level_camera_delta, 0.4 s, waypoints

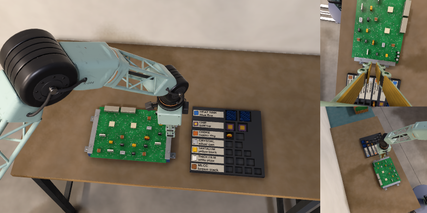R 34 1262 610, 2 100 1, 8 -1 100, 16. Base. Camera 2223, -1 87 49, 100 1 0

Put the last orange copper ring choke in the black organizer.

R407503494499500503500 B500500500
